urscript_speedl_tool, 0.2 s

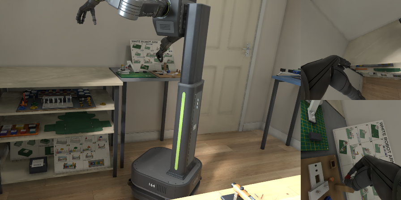R 111 292 2167, 30 90 31, -71 -1 70, 3, tips 14 28 104, 13 49 106, 6 37 53, -8 35 47, -18 35 43. L -343 9 1435, 0 100 0, 87 0 -50, 81, tips 13 10 103, 18 -89 104, 3 -90 105, -11 -90 102, -24 -88 86. Base. Camera 1205, 2 29 96, 100 -6 0

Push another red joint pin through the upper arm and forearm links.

speedl(in_tool([0.155, 0.055, -0.086, -0.42, -0.63, -0.66]), a=5) # right
rq_move(255) # right
set_thumb([0.000, 0.000, 0.000]) # right
set_index([0.000, 0.000, 0.000]) # right
set_middle([0.000, 0.000, 0.000]) # right
set_ring([0.000, 0.000, 0.000]) # right
set_little([0.000, 0.000, 0.000]) # right
speedl(in_tool([0.000, 0.000, 0.000, 0.00, 0.00, 0.00]), a=5) # left
rq_move(0) # left
set_thumb([0.000, 0.000, 0.000]) # left
set_index([0.000, 0.000, 0.000]) # left
set_middle([0.000, 0.000, 0.000]) # left
set_ring([0.000, 0.000, 0.000]) # left
set_little([0.000, 0.000, 0.000]) # left
set_base([0.000, 0.000, 0.00])
